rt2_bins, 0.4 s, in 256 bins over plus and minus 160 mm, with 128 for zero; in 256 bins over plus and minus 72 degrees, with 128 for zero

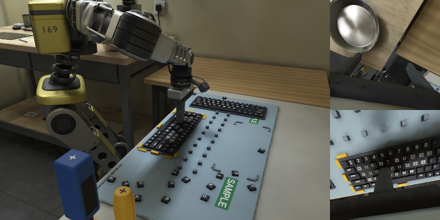R 304 -314 35, 0 0 -100, -69 -72 0, 0. L 279 316 236, 0 0 -100, 87 -50 0, 110. Base. Camera -3 -1070 452, 29 86 -43, 95 -32 0

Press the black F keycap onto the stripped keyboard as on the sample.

0 128 128 120 128 128 128 255 128 128 128 128 128 128 0 128 128 128
